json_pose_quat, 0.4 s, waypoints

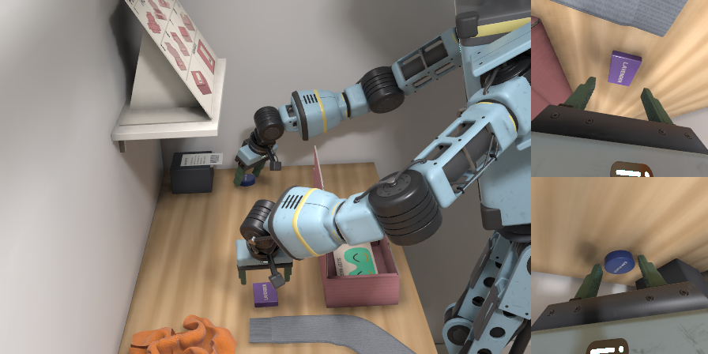R 655 -242 799, 39 -26 -88, 54 84 0, 63. L 492 295 835, 12 -46 -88, 97 25 0, 81. Base. Camera 189 1580 1716, 20 -88 -44, -98 -20 -5
{"right": {"position": [0.655, -0.242, 0.799], "rotation": [0.230, 0.273, 0.931, -0.070], "gripper": 0.063}, "left": {"position": [0.492, 0.295, 0.835], "rotation": [0.191, 0.593, 0.768, -0.149], "gripper": 0.081}, "base": [0.000, 0.000, 0.000]}

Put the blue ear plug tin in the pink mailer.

{"right": {"gripper": 0.057}, "left": {"gripper": 0.078}}
